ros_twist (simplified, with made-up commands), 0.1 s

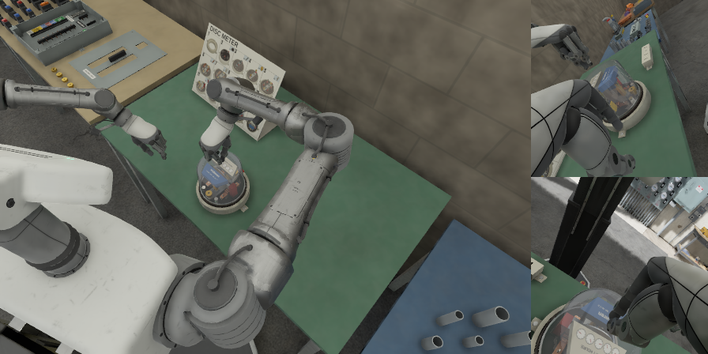R 517 42 199, -3 1 -100, -93 37 3, 0, tips 17 40 134, 20 52 135, 7 47 74, -11 45 65. L 491 280 135, 1 -18 -98, -4 98 -18, 24, tips 14 -23 134, 17 -79 136, 7 -47 80, -11 -43 71. Base. Camera 23 -324 1044, 50 21 -84, 39 -92 1

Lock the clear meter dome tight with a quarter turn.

right_twist: {linear: {x: -0.001, y: 0.017, z: -0.031}, angular: {x: -0.01, y: -0.04, z: 0.06}}
right_gripper: {position: 0.000}
right_thumb: {thumb_x: 0.000, thumb_y: 0.000, thumb_z: 0.000}
right_index: {index_x: 0.000, index_y: 0.000, index_z: 0.000}
right_middle: {middle_x: 0.000, middle_y: 0.000, middle_z: 0.000}
right_ring: {ring_x: 0.000, ring_y: 0.000, ring_z: 0.000}
left_twist: {linear: {x: 0.000, y: 0.000, z: 0.000}, angular: {x: 0.00, y: 0.00, z: 0.00}}
left_gripper: {position: 0.024}
left_thumb: {thumb_x: 0.000, thumb_y: 0.000, thumb_z: 0.000}
left_index: {index_x: 0.000, index_y: 0.000, index_z: 0.000}
left_middle: {middle_x: 0.000, middle_y: 0.000, middle_z: 0.000}
left_ring: {ring_x: 0.000, ring_y: 0.000, ring_z: 0.000}
cmd_vel: {linear: {x: 0.000, y: 0.000}, angular: {z: 0.00}}
